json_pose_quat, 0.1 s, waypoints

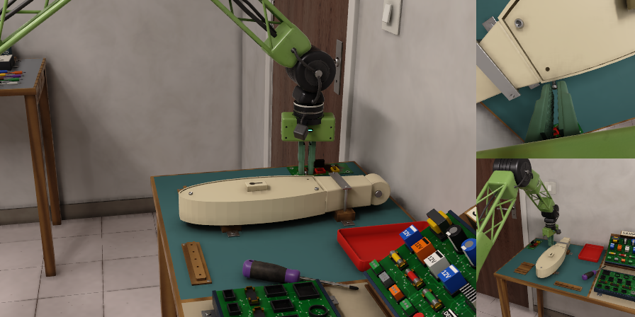R 983 22 866, 0 0 -100, -98 21 0, 8. Base. Camera 583 -1249 1414, 18 92 -36, 98 -19 0
{"arm": {"position": [0.983, 0.022, 0.866], "rotation": [0.002, -0.628, 0.779, 0.000], "gripper": 0.008}, "base": [0.000, 0.000, 0.000]}

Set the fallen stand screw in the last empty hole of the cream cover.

{"arm": {"position": [0.981, 0.015, 0.871], "rotation": [0.001, -0.628, 0.779, -0.001]}}
